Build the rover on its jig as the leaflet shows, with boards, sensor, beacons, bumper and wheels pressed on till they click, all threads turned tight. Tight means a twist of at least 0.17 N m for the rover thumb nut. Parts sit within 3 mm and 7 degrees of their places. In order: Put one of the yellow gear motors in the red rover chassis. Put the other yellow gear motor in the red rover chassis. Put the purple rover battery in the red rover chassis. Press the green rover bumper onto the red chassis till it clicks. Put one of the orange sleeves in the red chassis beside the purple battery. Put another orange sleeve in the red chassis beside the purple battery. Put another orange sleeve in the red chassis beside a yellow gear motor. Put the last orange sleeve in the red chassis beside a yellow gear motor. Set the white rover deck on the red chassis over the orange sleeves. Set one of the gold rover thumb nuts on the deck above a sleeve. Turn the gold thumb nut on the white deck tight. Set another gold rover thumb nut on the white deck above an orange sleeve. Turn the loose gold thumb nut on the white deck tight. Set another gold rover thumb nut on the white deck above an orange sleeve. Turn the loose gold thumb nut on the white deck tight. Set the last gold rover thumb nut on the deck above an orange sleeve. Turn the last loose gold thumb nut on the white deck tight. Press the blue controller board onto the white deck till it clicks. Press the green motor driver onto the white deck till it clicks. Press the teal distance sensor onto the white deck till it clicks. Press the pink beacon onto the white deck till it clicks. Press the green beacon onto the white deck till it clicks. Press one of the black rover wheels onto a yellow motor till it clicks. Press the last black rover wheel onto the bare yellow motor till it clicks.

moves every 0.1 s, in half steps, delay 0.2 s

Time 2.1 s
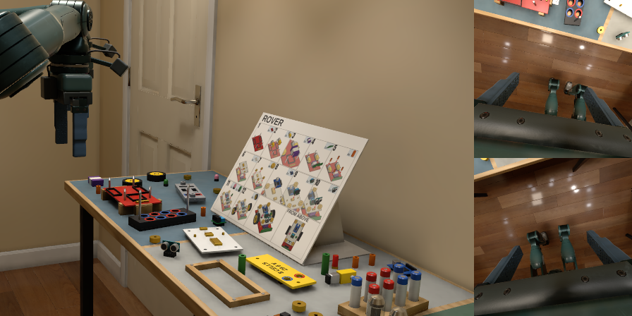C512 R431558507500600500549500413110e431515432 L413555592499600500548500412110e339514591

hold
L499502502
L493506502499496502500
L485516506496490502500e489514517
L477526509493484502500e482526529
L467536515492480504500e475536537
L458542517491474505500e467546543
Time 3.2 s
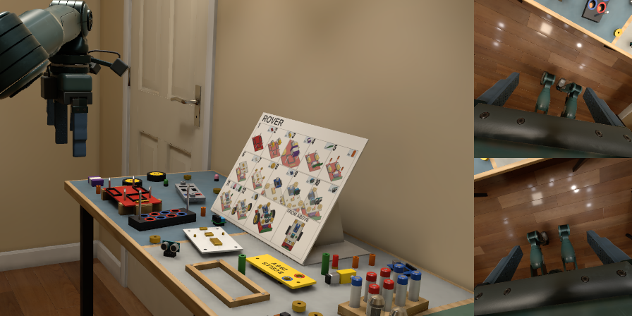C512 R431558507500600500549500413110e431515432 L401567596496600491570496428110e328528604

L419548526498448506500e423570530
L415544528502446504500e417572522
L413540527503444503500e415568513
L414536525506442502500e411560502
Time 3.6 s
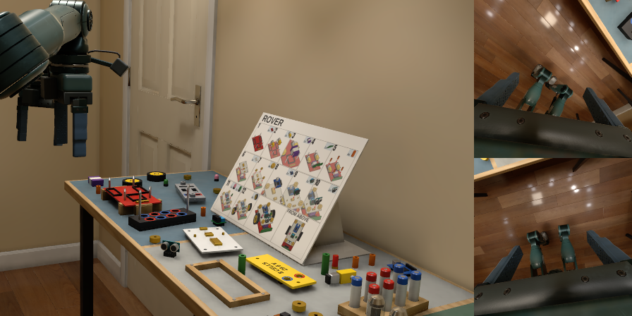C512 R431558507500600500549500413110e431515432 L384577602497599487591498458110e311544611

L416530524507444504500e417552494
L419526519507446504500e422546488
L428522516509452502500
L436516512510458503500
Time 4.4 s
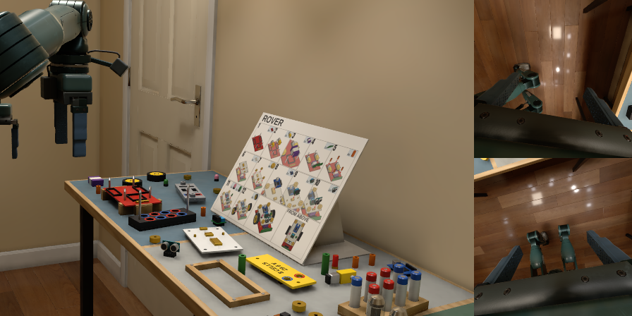C512 R431558507500600500549500413110e431515432 L354587609501600498597500526110e284559607

hold
hold
hold
R500496500 L500496500
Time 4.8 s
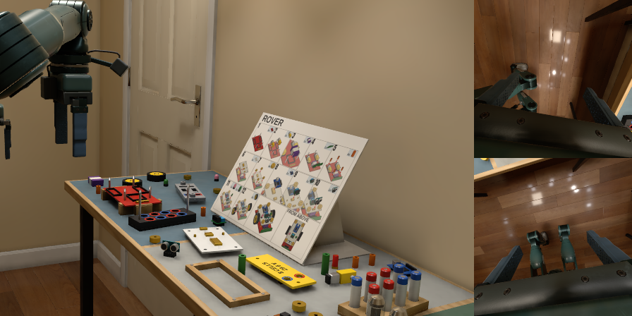C512 R431558507500600500549500413110e431515432 L350588610500600500594500534110e280561605

R500486500e500486500 L500486500e502486501
R500472500e500470500 L502472501e500470500
R500460500e500460500 L500458500e502458501
R500450500e499456502 L500450500e503456503
R500450500e499456502 L500450500e503456503
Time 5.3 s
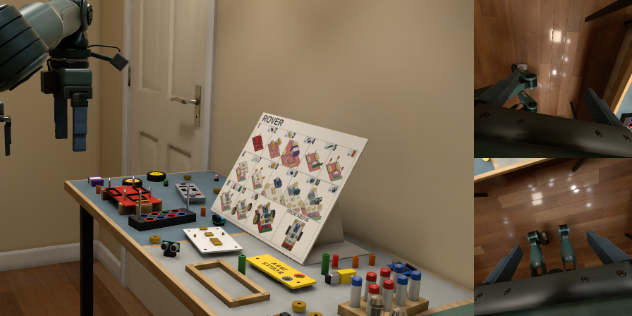C512 R431555507500600500549500413110e431512432 L351585610500600500594500533110e281557605

R500454500e500458500 L500454500e502458501
R500458500e500458500 L500458500e502458501
R500458500e500458500 L500460500e500458500
R500460500e500458500 L500460500e500458500
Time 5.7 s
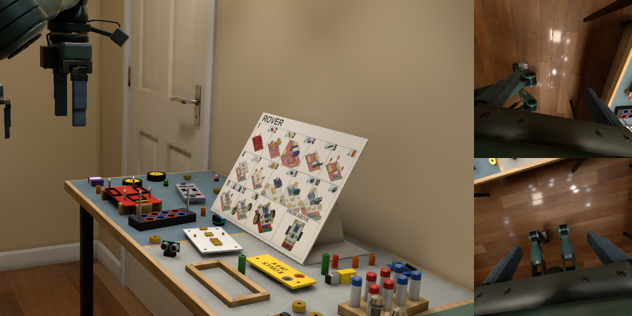C512 R431544507500600500549500413110e431503432 L351574610500600500594500533110e281548606

R500462500e500460500 L500460500e500458500
R500460500e500460500 L500458500e500460500
R500462500e500460500 L500462500e500460500
R500460500e500460500 L500460500e500460500
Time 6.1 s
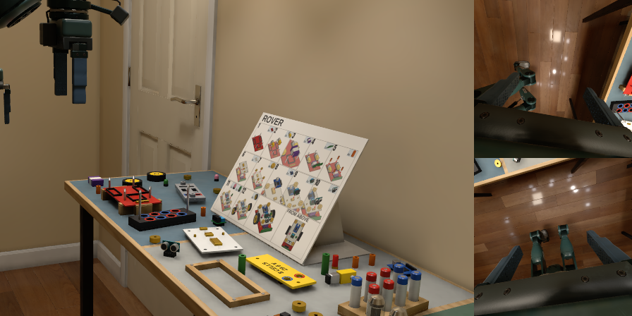C512 R431535507500600500549500413110e431493432 L351565610500600500594500533110e281539606

R500460500e500460500 L500462500e500460500
R500466500e503462500 L500466500e498460499
R500478500e504468498 L500478500e494466498
hold
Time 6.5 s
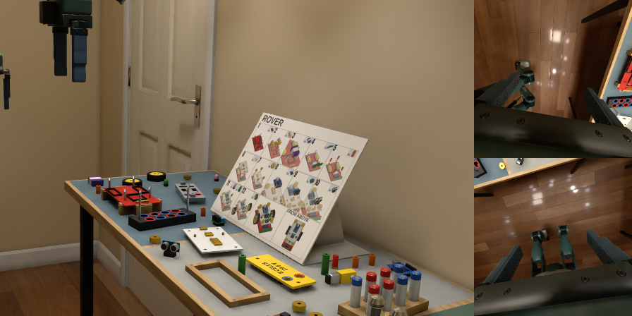C512 R431526507500600500549500413110e431485432 L351556610500600500594500533110e281530606

hold
hold
L500498500
hold
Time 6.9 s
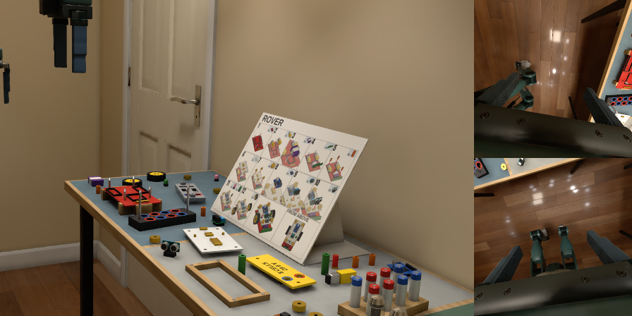C512 R431524507500600500549500413110e431481432 L351554610500600500594500533110e281526605

hold
B505503500
B512507500
B520512500
B527516500
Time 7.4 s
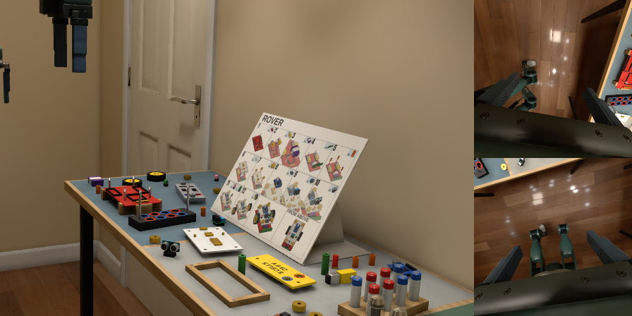C512 R431524507500600500549500413110e432481433 L351554610500600500594500533110e281526606

B535520499
B541524499
B547528499
B551530499
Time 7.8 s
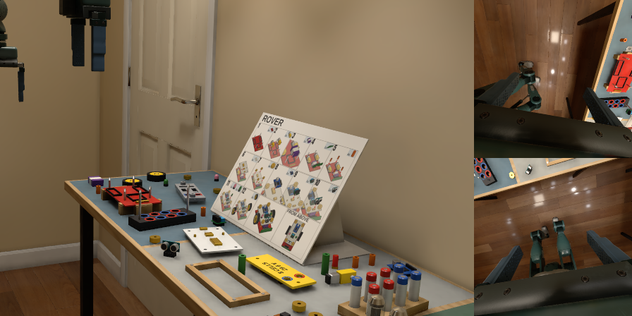C512 R438523518500600500548500413110e438481444 L357554621500600500594500533110e288526617

B555532499
B557534500
B560535500
B560535499
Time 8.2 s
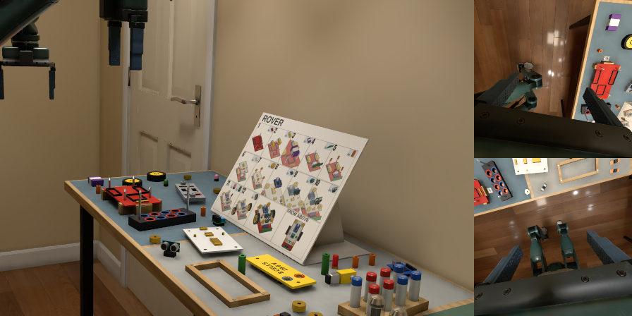C512 R451524539500600500548500412110e451481465 L371554643500600500594500533110e301526639

B560535499
B559535499
B556533499
B552531499
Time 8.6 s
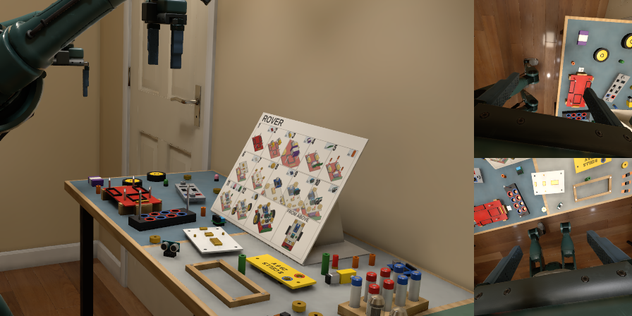C512 R467524565500600500548500412110e466481491 L387554669500600500594500533110e317526665

B548528499
B543525500
B537522500
B530518500
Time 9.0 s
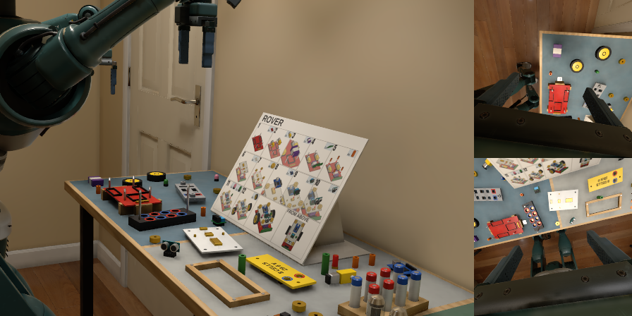C512 R481524588500600500548500412110e480481513 L401554692500600500595500533110e331526688

B523513499
B515509499
B507504500
hold
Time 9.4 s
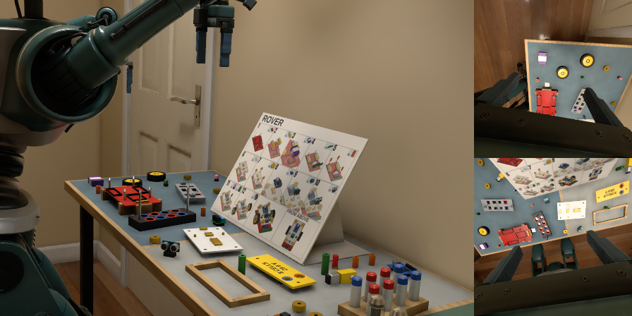C512 R489524602500600500548500412110e488481527 L409554706500600500595500533110e339526701

hold
hold
hold
R519496477500516500500
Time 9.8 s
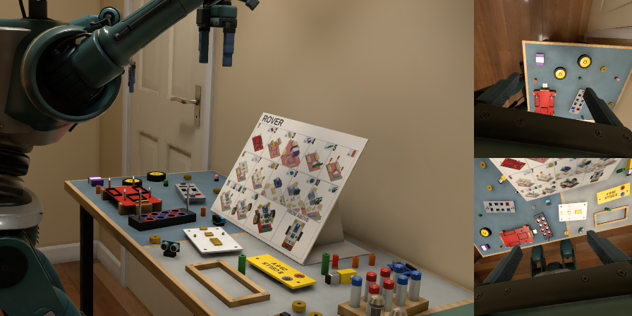C512 R490524603500600500548500412110e489481528 L410554707500600500595500532110e340526703

R541494449501534498460
R562506427501558496460
R573524415499580494460e493512425
R575534414501590493460e489514427
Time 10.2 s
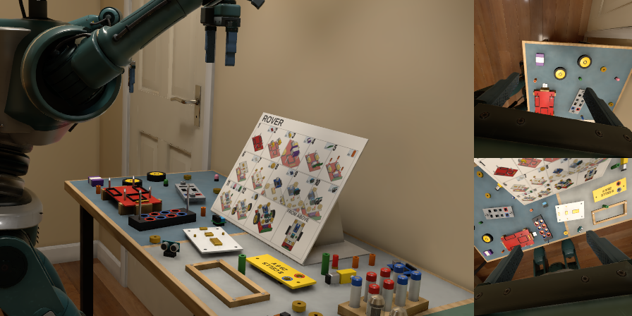C512 R494523598500600500537500407104e489482524 L410554707500600500595500533110e340526703

R571536418501592493460e490516436
R564534423498590493460e492516452
R559530430495590493500e493512464
R556528434493592492500e494508475
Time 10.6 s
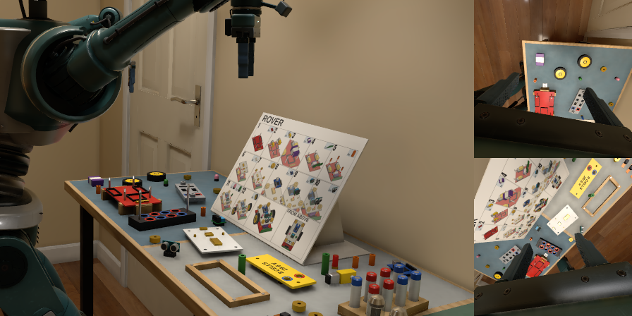C512 R509529580505600499474500403068e488485508 L410554707500600500595500533110e340526703

R550528438493592492500e495506483
R549532439492592494500e499506492
R551536443491592495500
R554548446490590497500e517524504
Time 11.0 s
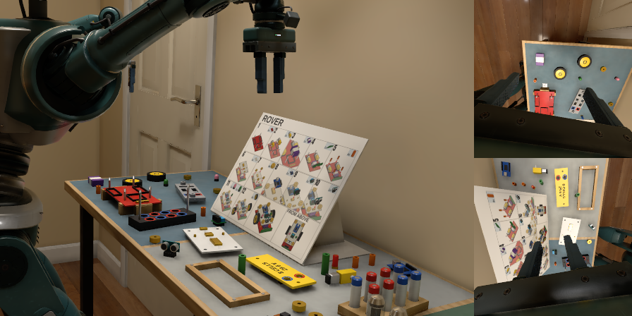C512 R522536565506599491419500441037e487487502 L410554707500600500595500533110e340526703

R558560447490590500500e525534507
R563574448489590501500e534550512
R566584453489590501500
R566596456492584501500e537560524
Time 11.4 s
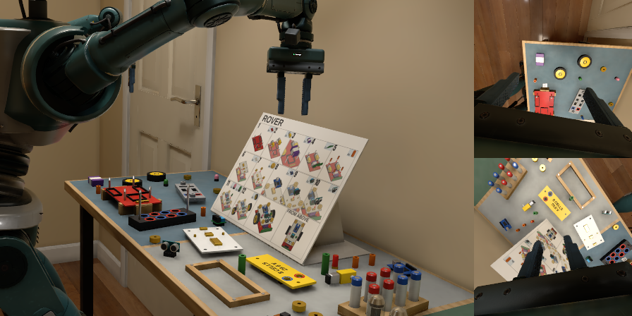C512 R533546553498598482400499506037e490492503 L410554707500600500595500533110e340526703

R565600460493578502500e536566529
R557608461495568503500
R547614464496558502500e527572527
R536618462499546502500e521574519
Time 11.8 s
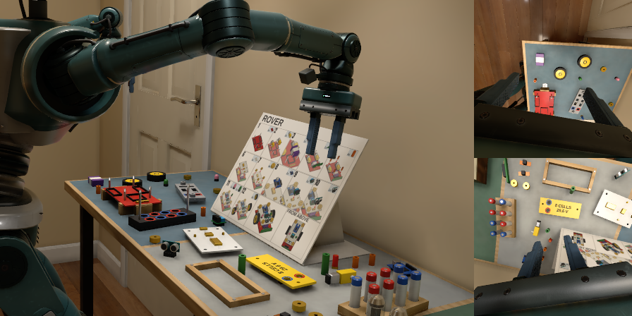C512 R548566544483597481423500564037e498505508 L410554707500600500595500533110e340526703

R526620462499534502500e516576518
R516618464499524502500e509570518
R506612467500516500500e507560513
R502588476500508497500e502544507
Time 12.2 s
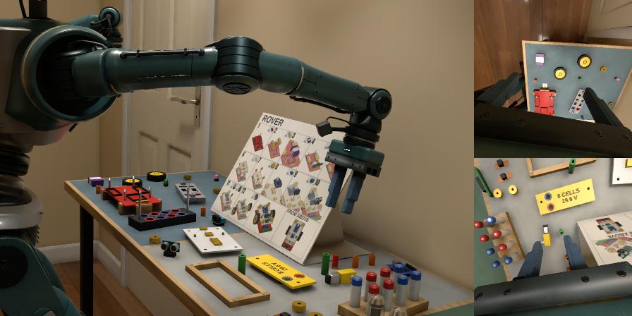C512 R556594534474596486453500588037e503525514 L410554707500600500595500533110e340526703

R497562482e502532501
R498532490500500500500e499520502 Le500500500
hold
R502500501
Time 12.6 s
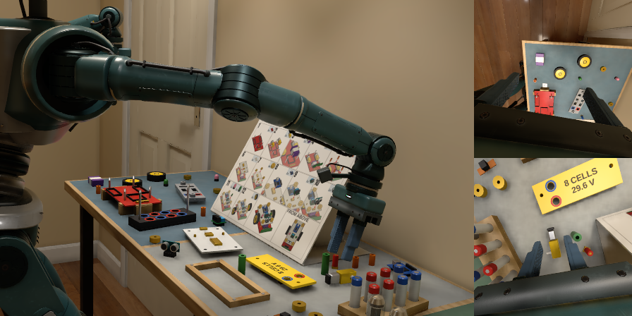C512 R556611529473596487458500591037e503531516 L410554707500600500595500533110e340525703

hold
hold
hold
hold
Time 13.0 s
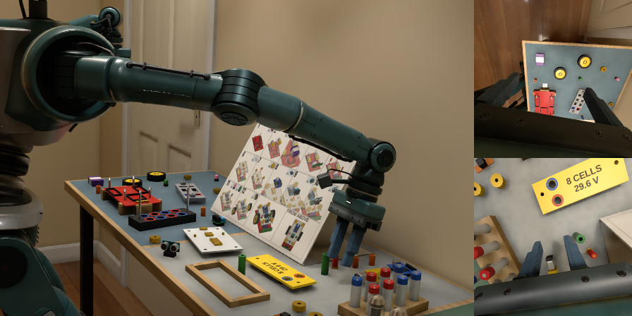C512 R556612529473596488458500591037e503533516 L410554707500600500595500533110e340526703

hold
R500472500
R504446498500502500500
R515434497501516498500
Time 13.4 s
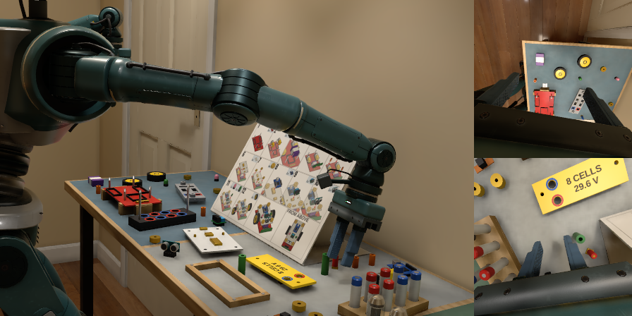C512 R556612529473596488458500591037e503533516 L410554707500600500595500533110e340526703

R524442496501534496500
R524462499502556494500
R517482501501574493500
R514492501501582493500
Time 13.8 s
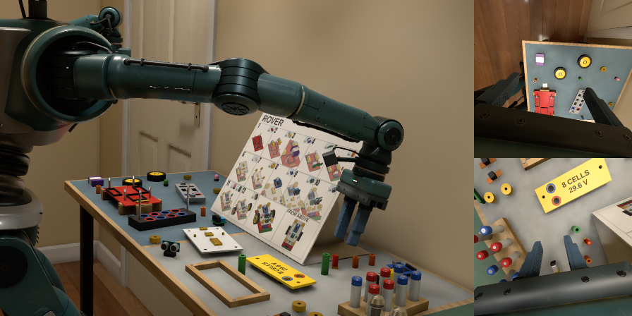C512 R559600528473596491470500595037e503528515 L410554707500600500595500533110e340526703

R517492501499582492500
R520494501496582492500
R520496501496584492500
R520498498495584493500
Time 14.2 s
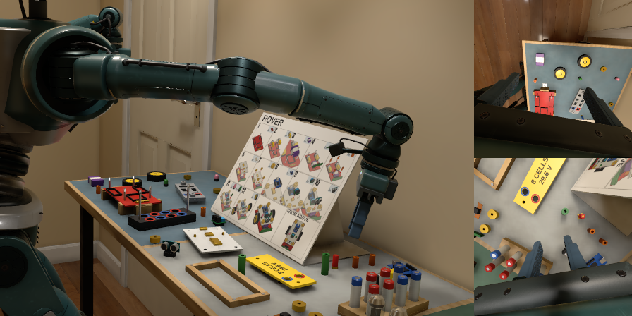C512 R563597529478597506527500596037e503527512 L410554707500600500595500533110e340526703

R521496496495584493500
R522496495494584495500e494484488
R522498495493584497500e498492493
R524500496493584497500
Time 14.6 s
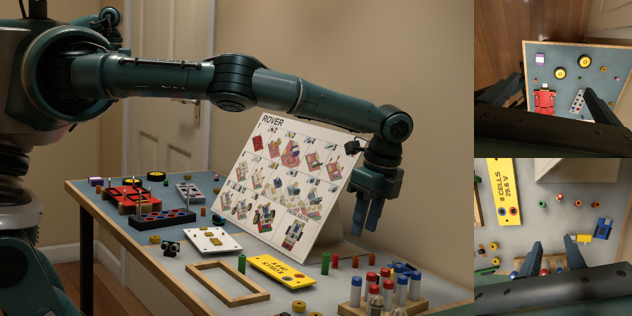C512 R567596528490599513578500562037e501525507 L410554707500600500595500533110e340526703

R521502494494578498500
R515500494496548499500
R507500498497518500500
hold
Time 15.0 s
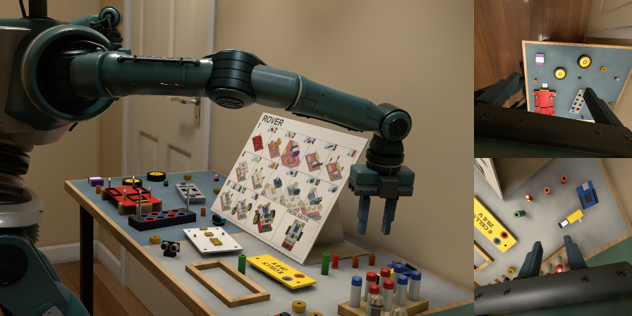C512 R572596527499599511600500506037e501524506 L410554707500600500595500533110e340526703

hold
hold
B508502500
B518504500
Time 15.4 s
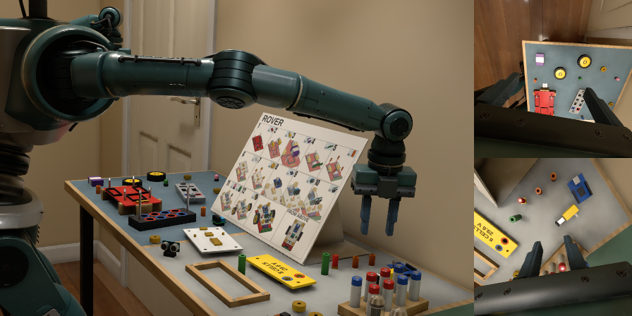C512 R573596527500600510600500498037e501524507 L410554707500600500595500533110e340526703

B523506500
B517504500
hold
R495496496501500498500
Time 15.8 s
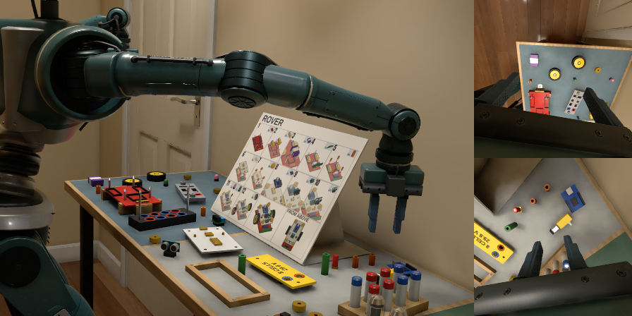C512 R579596532500600510600500499037e506524511 L416554712500600500595500533110e345526707

hold
hold
hold
hold
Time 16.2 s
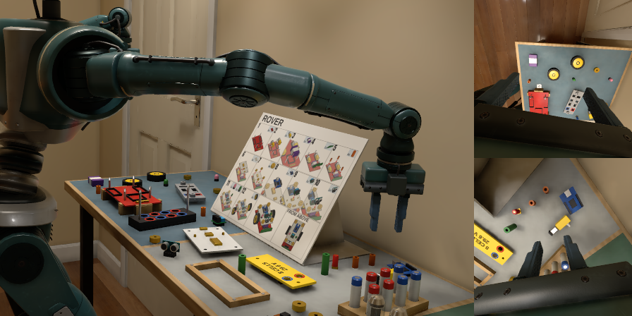C512 R579595532500599510600500499037e507524512 L416554712500600500595500532110e346526708

R500500500500506500500
R502500501497532500500
R503500500494562501500
R501500498493576502500e501500498
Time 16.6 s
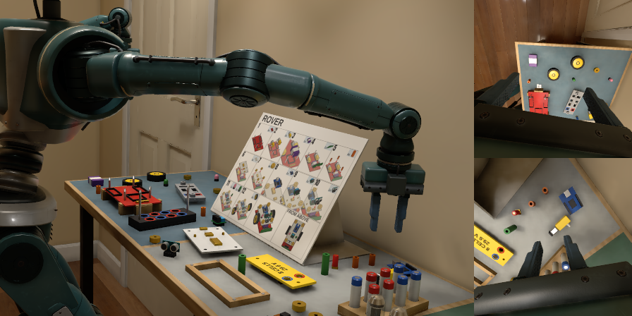C512 R579596532501600509599500489037e507524511 L416554712500600500595500533110e346526708

R501500498493578502500
R500502500493578505500
R502502501495576506500
R500512503496564505500
